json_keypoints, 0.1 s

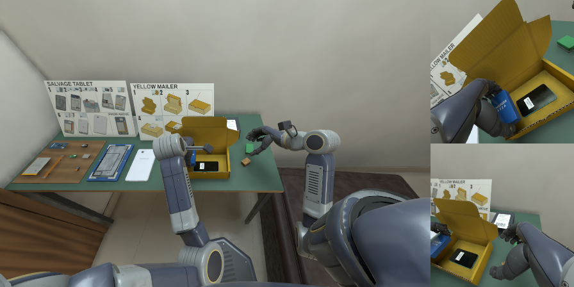R 445 -226 173, 12 62 -77, 98 -19 0, 67, tips 15 6 125, 21 87 125, 4 88 126, -13 88 121, -28 89 109. L 478 24 112, 1 0 -100, -98 19 -1, 71, tips 16 -4 125, 21 -91 126, 4 -90 125, -13 -89 122, -28 -87 109. Base. Camera 109 -16 617, 64 -12 -76, -18 -98 0
{"right": {"points": [430.6, -300.4, 266.0, 402.7, -217.6, 173.0, 488.0, -234.0, 173.3], "thumb": [14.6, 5.9, 124.6], "index": [21.2, 87.3, 125.2], "middle": [4.2, 88.1, 125.7], "ring": [-12.7, 88.0, 121.4], "little": [-27.6, 88.9, 109.3]}, "left": {"points": [476.3, 23.7, 232.5, 433.3, 32.6, 111.9, 522.4, 15.6, 113.0], "thumb": [16.0, -4.4, 124.5], "index": [20.8, -90.6, 125.6], "middle": [4.0, -89.7, 124.9], "ring": [-12.8, -89.3, 121.5], "little": [-27.9, -87.3, 109.2]}, "base": [0.0, 0.0, 0.000]}

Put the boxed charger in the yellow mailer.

{"right": {"points": [430.6, -304.3, 266.0, 402.4, -220.3, 174.2, 487.8, -236.7, 174.1], "thumb": [14.7, 6.0, 124.7], "middle": [4.2, 88.2, 125.7], "ring": [-12.6, 87.8, 121.4], "little": [-27.3, 89.0, 109.3]}, "left": {"points": [473.0, -19.3, 227.0, 437.0, -12.5, 106.6, 511.7, -27.3, 107.5], "thumb": [14.8, -16.4, 124.5], "index": [20.8, -87.2, 125.7], "middle": [4.3, -84.8, 124.4], "ring": [-12.6, -87.0, 121.6], "little": [-27.8, -88.2, 108.8]}, "base": [-0.2, -0.1, 0.000]}
